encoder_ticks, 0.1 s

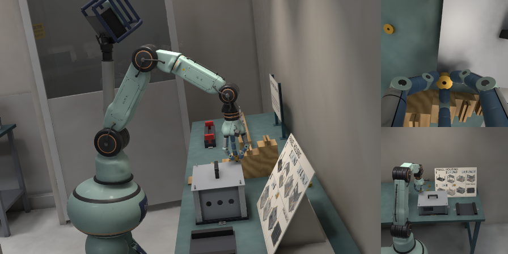R joints 10 19 98 2 56 -168, 473 -85 1019, -1 0 -100, -92 38 1, 20, tips 0 -18 147, 16 9 147, -15 9 146. Torso joints 276. Base. Camera 454 -1988 1636, -7 97 -24, 99 4 -13
2163,2265,3165,2066,2679,132,20,0,-18,147,16,9,147,-15,9,146,276,0,0,2048

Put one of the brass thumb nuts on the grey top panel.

2163,2270,3169,2066,2671,131,5,0,-8,143,6,2,141,-5,2,141,276,0,0,2048
